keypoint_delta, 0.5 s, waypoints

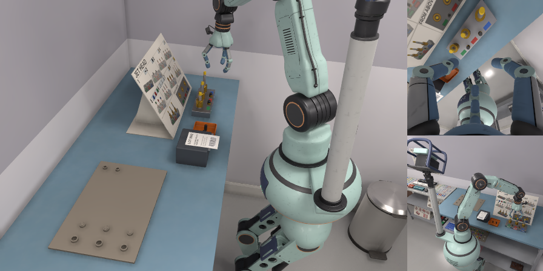R 95 593 1284, -1 100 1, 99 1 10, 70, tips 0 -43 146, 37 21 146, -37 21 146. Base. Camera 807, 3 60 80, 100 -6 0

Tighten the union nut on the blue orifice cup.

R504497492502500496501500500t500500500i500500500m500500500
